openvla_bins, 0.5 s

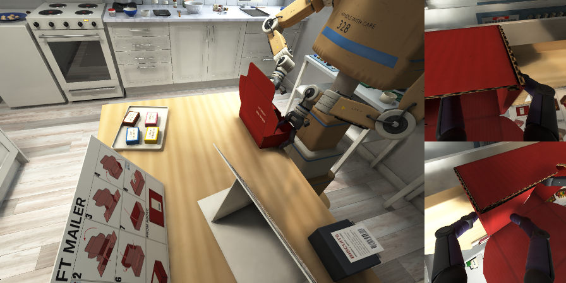R 243 -183 1004, -52 86 3, 27 19 -94, 58, tips 0 -40 146, 0 35 146. L 287 -2 889, -49 76 43, 29 60 -74, 59, tips 0 38 146, 0 -37 146. Base. Camera 1465, 6 -71 -70

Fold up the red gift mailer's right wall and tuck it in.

123 140 136 189 123 129 79 128 130 128 128 127 128 128 128 128 128 128 128 174 128 128 128 128 128 128 128 128 128
